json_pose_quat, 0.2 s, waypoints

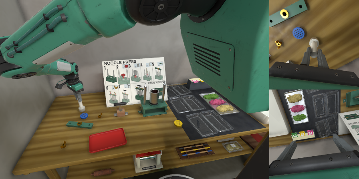R 583 -256 1126, 0 0 -100, 0 100 0, 110. L 563 567 857, 2 -1 -100, 76 65 1, 20. Base. Camera -182 326 1346, 84 -14 -52, -17 -99 -2
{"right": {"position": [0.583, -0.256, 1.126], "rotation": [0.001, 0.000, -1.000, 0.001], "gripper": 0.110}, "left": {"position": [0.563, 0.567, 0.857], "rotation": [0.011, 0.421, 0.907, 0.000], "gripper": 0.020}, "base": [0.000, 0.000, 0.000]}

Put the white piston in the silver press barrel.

{"left": {"position": [0.562, 0.563, 0.875], "gripper": 0.000}}
